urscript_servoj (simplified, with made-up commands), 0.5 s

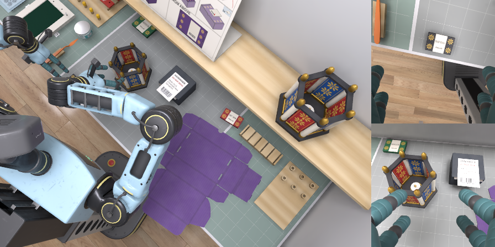R joints 120 6 -88 115 -99 99 22, 389 51 270, 67 -6 -74, -8 -100 0, 60, tips 19 -38 131, 19 38 131, -19 38 131, -19 -37 131. L joints 15 92 4 133 -76 102 -45, 326 323 189, 0 0 -100, 0 -100 0, 112, tips 19 66 131, 19 -66 131, -19 -66 131, -19 66 131. Torso joints 634. Base. Camera 173 -390 1154, 24 15 -96, 54 -84 0
right: servoj([2.1006, 0.1007, -1.5352, 2.0007, -1.7297, 1.7201, 0.3818])
right: rq_move(118)
right: set_thumb([0.019, -0.038, 0.131])
right: set_index([0.019, 0.038, 0.131])
right: set_middle([-0.019, 0.038, 0.131])
right: set_ring([-0.019, -0.037, 0.131])
left: servoj([0.2555, 1.5980, 0.0715, 2.3277, -1.3231, 1.7881, -0.7888])
left: rq_move(0)
left: set_thumb([0.019, 0.066, 0.131])
left: set_index([0.019, -0.066, 0.131])
left: set_middle([-0.019, -0.066, 0.131])
left: set_ring([-0.019, 0.066, 0.131])
set_torso([0.634])
set_base([0.000, 0.000, 0.0000])

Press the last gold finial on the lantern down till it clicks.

halt
